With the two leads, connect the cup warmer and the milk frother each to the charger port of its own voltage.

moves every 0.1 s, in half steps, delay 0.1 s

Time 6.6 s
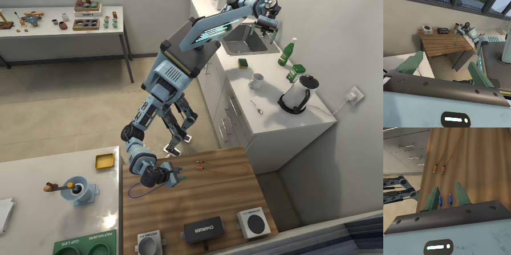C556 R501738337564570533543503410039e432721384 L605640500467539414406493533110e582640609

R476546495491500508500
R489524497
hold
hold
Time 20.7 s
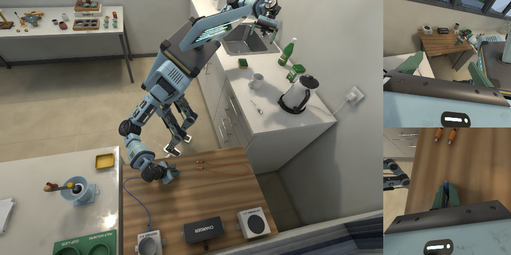C556 R494761348557576531547500412011e425728397 L605640500467539414406493533110e582640609

R510464490500508500500
R520448484500516500500
R528444477500526500500
R532460473500532500500
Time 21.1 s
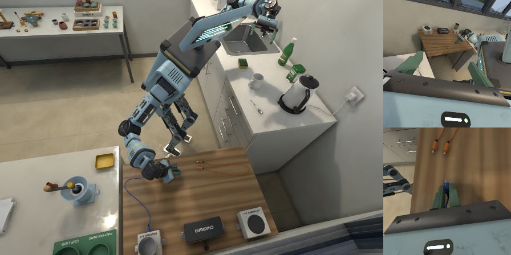C556 R498752345559576525539500408011e425727395 L605640500467539414406493533110e582640609

R533484474501534499500
R532494475501536499500e510516505
R530494474500538500500
R532494473499538499500
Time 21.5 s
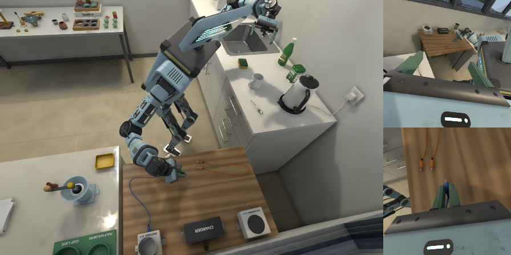C556 R505748339564576509513501401011e426727394 L605640500467539414406493533110e582640609

R530496474499536499500
R530496474500536500500
R529494473500536500500
R529496473500536500500
